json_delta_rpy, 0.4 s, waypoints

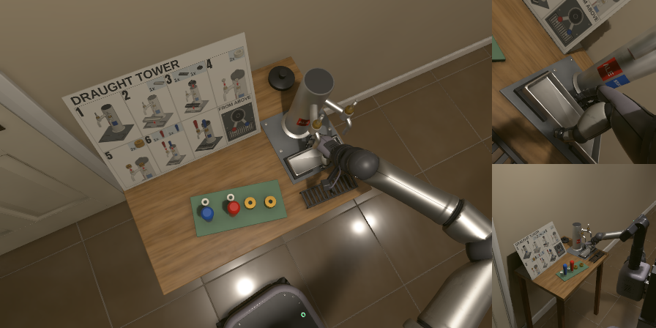R 521 -351 820, 1 0 -100, 100 -9 1, 53, tips 13 7 104, 18 73 105, 4 73 106, -10 73 102. Base. Camera 404 31 1668, 23 -22 -95, -54 -84 7

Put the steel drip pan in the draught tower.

{"arm": {"position": {"x": 0.1, "y": -0.1, "z": 0.6}, "rotation": {"roll": 0.3, "pitch": 0.4, "yaw": 0.0}, "grip": 0.70, "thumb": {"thumb_x": 0.2, "thumb_y": -2.1, "thumb_z": -0.1}, "index": {"index_x": 0.0, "index_y": 2.7, "index_z": 0.0}, "middle": {"middle_x": 0.0, "middle_y": 2.7, "middle_z": -0.2}, "ring": {"ring_x": 0.0, "ring_y": 2.5, "ring_z": 0.0}}, "base": {"forward": -0.2, "left": -0.1, "turn_left": 0.0}}
